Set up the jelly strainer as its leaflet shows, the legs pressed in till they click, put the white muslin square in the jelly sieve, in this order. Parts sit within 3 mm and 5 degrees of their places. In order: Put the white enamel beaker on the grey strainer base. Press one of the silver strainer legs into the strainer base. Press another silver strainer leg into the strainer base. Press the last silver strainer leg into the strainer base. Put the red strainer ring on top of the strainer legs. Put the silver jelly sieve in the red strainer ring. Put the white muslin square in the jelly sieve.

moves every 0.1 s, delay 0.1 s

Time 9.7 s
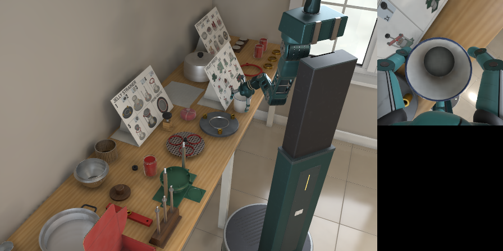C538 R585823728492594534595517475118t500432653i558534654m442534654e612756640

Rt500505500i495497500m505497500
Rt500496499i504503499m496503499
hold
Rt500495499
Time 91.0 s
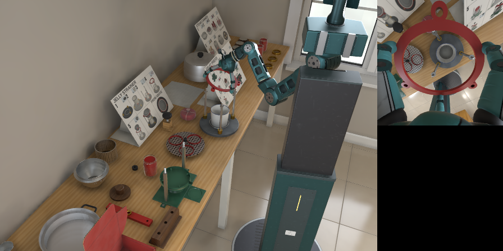C538 R546758681477595520597522508148t500406646i579546647m418547645e607745626

R501515504499483492500i475481508m524481509
R501515505498484492500i475481508m524481509
R500515506497485491500i475481508m524481509
R500513506495486490500t500518506i475481508m524481509
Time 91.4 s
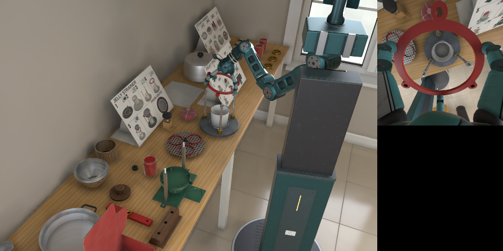C538 R547764683484598514594511531148t500406646i579546647m418547645e605741631

R499511505493487489500i475481508m524481509
R499514504493489490500i475481508m524481509
R499519504494491492500i475481508m524481509
R500519502496495495500i475481508m524481509
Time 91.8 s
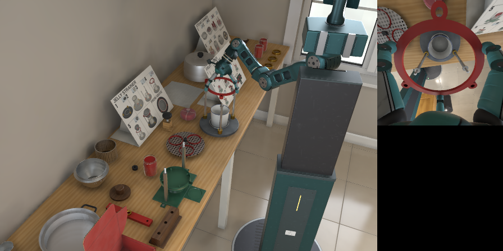C538 R547771685497600503588501547148t500406646i579546647m418547645e600732638

R501514500498498498500i475481508m524481509
R501509500t500519506i475481508m524481509
R501505500i475481508m524481509
R500502500i475481508m524481509
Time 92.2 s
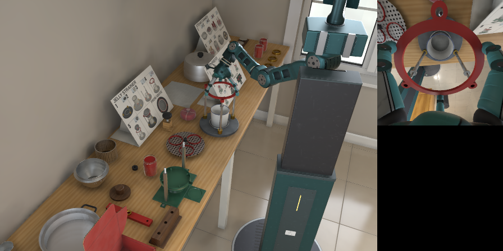C538 R547776685500600500587500550148t500406646i579546647m418547645e598729640

Ri475481508m524481509
Ri475481508m524481509
Ri475480508m524481509
Ri475480508m524481509
Ri475480508m524481509
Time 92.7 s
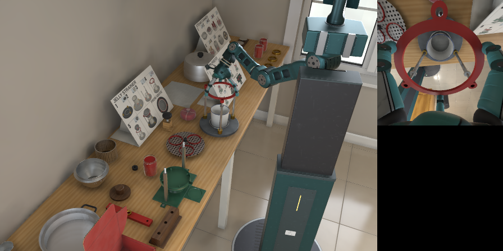C538 R547777685500600500587500550148t500406646i579546647m418547645e598729640

R500499499i475480508m524481509
Ri475480508m524481509
Ri476480508m524481509
Ri476480508m524481509
Ri476480508m524481509
Ri476480508m524481509
R501502500i476480508m524481509
R501506501i476480508m524481509
R501510502i476480508m523481509
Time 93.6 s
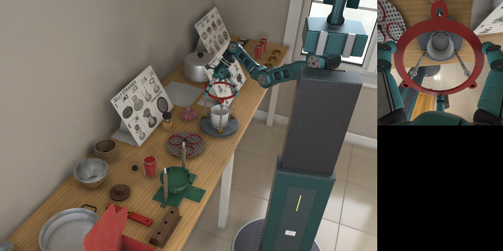C538 R547777685500600500587500550148t500406646i579546647m418547645e598729640

R500511502i476480508m523481509
R500511500i476480508m523481509
R500510500i476480508m523480509
R500508500501500501500i476480508m523480509
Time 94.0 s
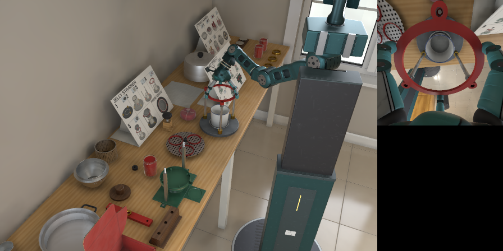C538 R547782686500600500587500549148t500406646i579546647m418547645e599729640

Ri476480508m523480509
Ri476480508m523480509
Ri476480508m523480509
Rt500520507i476480508m523480509
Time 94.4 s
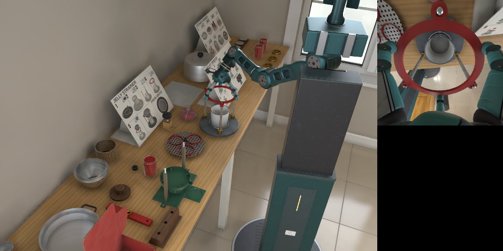C538 R547783686499600500587500549148t500406646i579546647m418547645e599730639

R500501500t500511504i487489505m513489506
Rt500501501i499499501m501499501
Rt500499499i501500499m499500499
Rt500499499i501501499m499501499
Rt500498499i501501499m499501499
Rt500498498i502501498m498501499
Rt500498498i502501498m498501499
Rt500498498i501501499
R500496499t500495497i505503498m496502498
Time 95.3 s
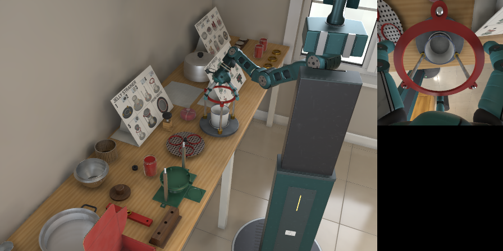C538 R547783686499600501587500549148t500402642i583548644m414550642e599730639

R500487500i505503497
R500477500i505503497
R500469500
R501470499
